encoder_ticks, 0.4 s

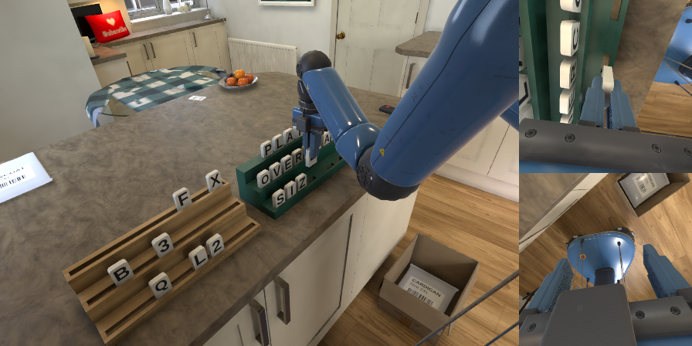R joints -15 5 111 0 -113 15, 446 -120 115, 4 1 -100, 0 -100 -1, 94. L joints -3 18 94 0 -112 119, 537 191 124, 0 0 -100, -90 -44 0, 11. Torso joints 838. Base. Camera -85 509 549, 79 -21 -57, -31 -95 -8
1882,2100,3314,2049,759,2214,94,2012,2258,3119,2046,769,3403,11,838,0,0,2048

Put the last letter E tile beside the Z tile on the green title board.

1882,2100,3314,2049,759,2214,94,2012,2247,3083,2046,816,3403,0,838,0,0,2048
